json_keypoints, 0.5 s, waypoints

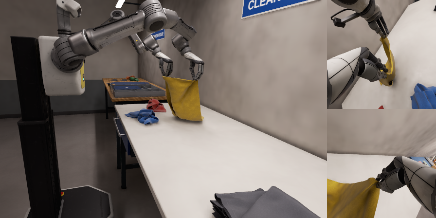R 751 -168 1127, 0 0 -100, 67 -74 0, 0, tips 17 41 134, 27 55 136, 8 55 136, -11 51 132. L 625 10 1126, 1 0 -100, -84 54 -1, 0, tips 17 -44 135, 29 -56 136, 6 -56 135, -11 -52 132. Base. Camera 179 -1204 1227, 33 91 -24, 94 -33 3
{"right": {"points": [751.0, -168.5, 1246.6, 744.7, -160.7, 1126.6, 758.0, -175.6, 1126.6], "thumb": [16.9, 40.9, 134.4], "index": [27.5, 55.4, 136.2], "middle": [8.1, 55.3, 136.0], "ring": [-11.1, 51.4, 131.5]}, "left": {"points": [624.1, 10.6, 1246.4, 616.7, 15.8, 1126.3, 633.5, 5.1, 1126.5], "thumb": [17.3, -43.5, 135.2], "index": [28.6, -56.5, 136.3], "middle": [5.8, -56.2, 134.7], "ring": [-11.1, -51.7, 131.6]}, "base": [0.0, 0.0, 0.000]}

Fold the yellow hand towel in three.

{"right": {"points": [733.0, -195.1, 1311.2, 736.5, -187.5, 1191.0, 748.8, -203.2, 1192.1], "thumb": [20.9, 72.5, 120.3], "index": [20.4, 36.2, 127.2], "middle": [5.6, 45.0, 130.3], "ring": [-11.1, 51.6, 131.5]}, "left": {"points": [652.3, 15.1, 1311.5, 654.7, 22.4, 1191.4, 669.7, 9.3, 1192.5], "thumb": [21.8, -76.3, 119.5], "index": [20.7, -37.5, 127.9], "middle": [5.6, -48.2, 130.7], "ring": [-11.2, -52.0, 131.6]}, "base": [0.2, -0.2, 0.000]}
